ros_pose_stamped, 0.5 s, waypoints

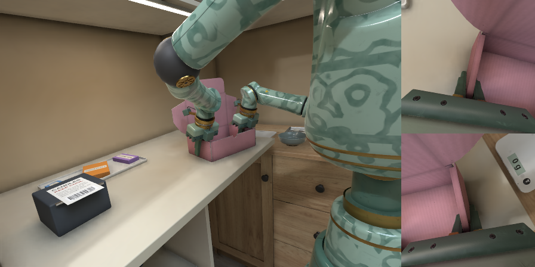R 466 -195 878, 33 -8 -94, -23 -97 0, 9. L 518 24 883, 37 -9 -93, -23 -97 0, 10. Base. Camera 2 574 1145, 65 -72 -25, -75 -65 -10
right_pose: {position: {x: 0.4663, y: -0.1955, z: 0.8778}, orientation: {x: 0.978, y: -0.115, z: 0.171, w: 0.020}}
right_gripper: {position: 0.0094}
left_pose: {position: {x: 0.5183, y: 0.0239, z: 0.8834}, orientation: {x: 0.975, y: -0.113, z: 0.192, w: 0.023}}
left_gripper: {position: 0.0098}
base: {forward: 0.0000, left: 0.0000, turn_left: 0.000}

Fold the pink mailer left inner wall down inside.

right_pose: {position: {x: 0.4672, y: -0.1983, z: 0.8733}, orientation: {x: 0.977, y: -0.112, z: 0.178, w: 0.025}}
right_gripper: {position: 0.0077}
left_pose: {position: {x: 0.5196, y: 0.0250, z: 0.8631}, orientation: {x: 0.975, y: -0.111, z: 0.189, w: 0.025}}
left_gripper: {position: 0.0076}
base: {forward: 0.0000, left: -0.0001, turn_left: 0.000}
